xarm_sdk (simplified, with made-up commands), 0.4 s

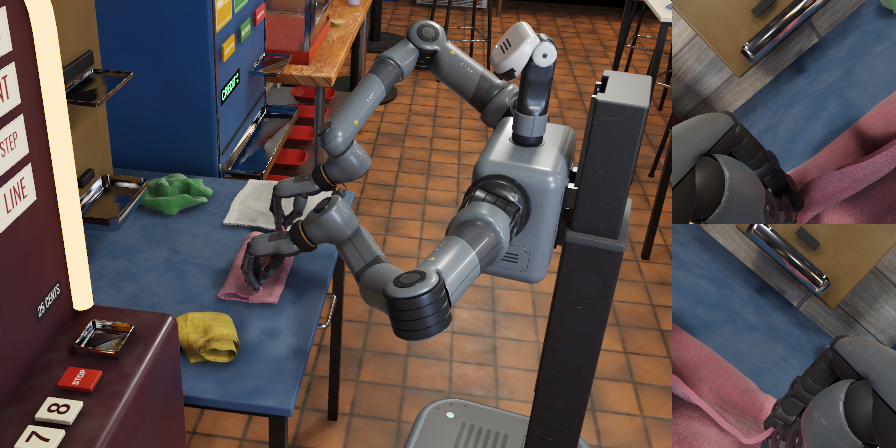R 553 52 819, 24 5 -97, 94 22 25, 0, tips 16 41 123, 24 51 125, 6 44 123, -13 48 121. L 505 269 812, 23 6 -97, -95 -22 -24, 0, tips 14 -45 123, 24 -49 124, 6 -53 127, -13 -47 121. Base. Camera -99 1521 1705, 29 -83 -48, -94 -35 3
right.set_servo_cartesian([553.0, 51.8, 818.8, 165.7, 0.2, 102.9])
right.set_gripper_position(0)
right.move_thumb(15.7, 40.8, 123.3)
right.move_index(23.8, 50.8, 125.0)
right.move_middle(5.6, 44.2, 123.2)
right.move_ring(-12.6, 47.8, 121.1)
left.set_servo_cartesian([505.1, 269.4, 812.4, -166.0, 0.4, -77.0])
left.set_gripper_position(0)
left.move_thumb(13.8, -45.1, 123.0)
left.move_index(23.6, -48.9, 124.0)
left.move_middle(5.6, -52.9, 126.9)
left.move_ring(-12.6, -47.5, 120.5)
base.move(0.0, 0.0, 0.0)

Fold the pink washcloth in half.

right.set_servo_cartesian([552.2, 51.7, 818.6, 165.8, 0.3, 102.9])
right.set_gripper_position(4)
right.move_thumb(21.5, 73.0, 106.6)
right.move_index(21.8, 29.1, 114.1)
right.move_middle(5.6, 36.9, 118.6)
right.move_ring(-13.1, 47.9, 121.1)
left.set_servo_cartesian([505.5, 269.7, 812.3, -166.0, 0.5, -77.0])
left.move_thumb(21.2, -76.8, 106.3)
left.move_index(22.7, -32.3, 115.5)
left.move_middle(5.6, -37.9, 118.7)
left.move_ring(-12.2, -48.1, 121.4)
